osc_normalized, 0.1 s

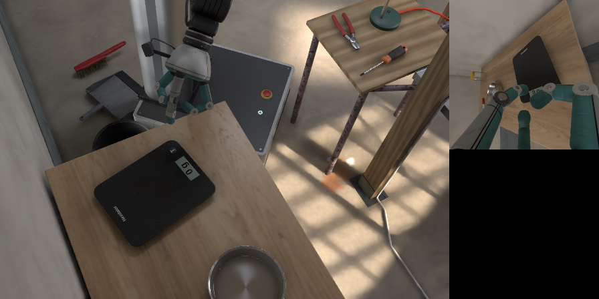R 122 -699 140, -7 -80 -60, 6 60 -80, 9, tips 0 0 147, 16 9 109, -16 9 109. Camera 377 -1217 1000, -13 48 -86, 95 32 3

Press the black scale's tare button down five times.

[0.000, 0.002, 0.004, 0.011, -0.001, 0.000, 0.87, 0.000, 0.000, 0.000, 0.000, 0.000, 0.000, 0.000, 0.000, 0.000]
